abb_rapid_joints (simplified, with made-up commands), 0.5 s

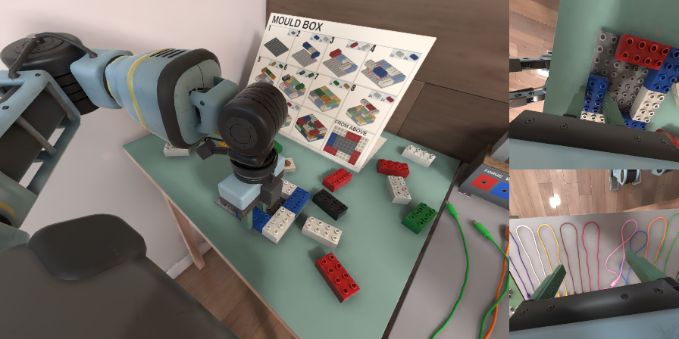R joints 151 80 -89 120 -71 112 -136, 379 -400 156, 0 -1 -100, 0 100 -1, 110. L joints 135 48 -97 128 97 -87 -13, 404 183 23, 0 1 -100, 100 -5 0, 31. Torso joints 316. Base. Head 35 44. Camera 210 47 371, 59 41 -69, 57 -82 0
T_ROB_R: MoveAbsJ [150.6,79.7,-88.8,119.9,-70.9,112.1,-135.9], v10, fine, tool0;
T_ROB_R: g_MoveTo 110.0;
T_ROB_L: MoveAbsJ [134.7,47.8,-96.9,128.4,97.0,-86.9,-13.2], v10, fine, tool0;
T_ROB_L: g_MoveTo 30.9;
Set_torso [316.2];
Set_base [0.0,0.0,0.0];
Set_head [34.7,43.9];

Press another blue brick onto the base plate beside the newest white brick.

T_ROB_R: MoveAbsJ [150.4,79.8,-89.1,120.1,-71.1,111.7,-136.0], v10, fine, tool0;
T_ROB_L: MoveAbsJ [135.9,47.8,-97.8,128.0,98.2,-86.2,-13.7], v10, fine, tool0;
T_ROB_L: g_MoveTo 44.9;
Set_torso [318.7];
Set_base [-0.1,0.2,0.0];
